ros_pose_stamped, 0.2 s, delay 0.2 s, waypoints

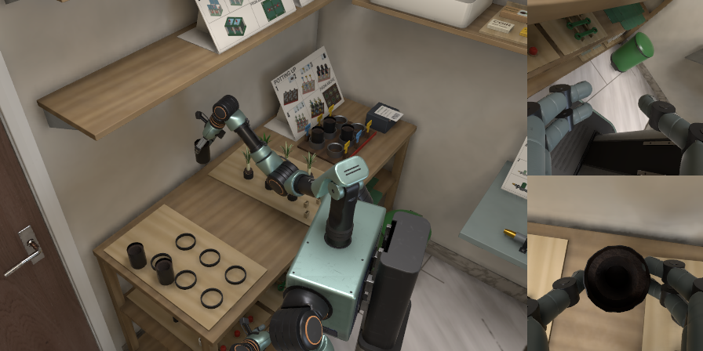R 687 -417 247, 48 -3 -88, -6 -100 0, 50, tips 0 -33 145, 12 33 147, -12 34 147. L 209 53 14, -8 -85 -53, -73 -31 61, 44, tips 0 31 145, 12 -30 147, -12 -30 147. Base. Camera -96 833 1409, 29 -68 -67, -92 -39 0
right_pose: {position: {x: 0.6873, y: -0.4175, z: 0.2472}, orientation: {x: 0.968, y: -0.031, z: 0.248, w: 0.007}}
right_gripper: {position: 0.0498}
right_thumb: {thumb_x: 0.0000, thumb_y: -0.0333, thumb_z: 0.1451}
right_index: {index_x: 0.0115, index_y: 0.0334, index_z: 0.1465}
right_middle: {middle_x: -0.0115, middle_y: 0.0338, middle_z: 0.1467}
left_pose: {position: {x: 0.2089, y: 0.0533, z: 0.0136}, orientation: {x: 0.793, y: -0.368, z: 0.163, w: 0.457}}
left_gripper: {position: 0.0442}
left_thumb: {thumb_x: 0.0000, thumb_y: 0.0314, thumb_z: 0.1455}
left_index: {index_x: 0.0115, index_y: -0.0299, index_z: 0.1465}
left_middle: {middle_x: -0.0115, middle_y: -0.0299, middle_z: 0.1465}
base: {forward: 0.0000, left: 0.0000, turn_left: 0.000}

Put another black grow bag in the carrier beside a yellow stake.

right_pose: {position: {x: 0.6862, y: -0.4201, z: 0.2472}, orientation: {x: 0.968, y: -0.031, z: 0.249, w: 0.005}}
right_gripper: {position: 0.0353}
right_thumb: {thumb_x: 0.0000, thumb_y: -0.0170, thumb_z: 0.1414}
right_index: {index_x: 0.0115, index_y: 0.0215, index_z: 0.1446}
right_middle: {middle_x: -0.0115, middle_y: 0.0201, middle_z: 0.1444}
left_pose: {position: {x: 0.2078, y: 0.0507, z: 0.0136}, orientation: {x: 0.794, y: -0.369, z: 0.163, w: 0.456}}
left_gripper: {position: 0.0446}
left_thumb: {thumb_x: 0.0000, thumb_y: 0.0310, thumb_z: 0.1449}
left_index: {index_x: 0.0115, index_y: -0.0310, index_z: 0.1467}
left_middle: {middle_x: -0.0115, middle_y: -0.0310, middle_z: 0.1467}
base: {forward: -0.0656, left: -0.0980, turn_left: -0.002}
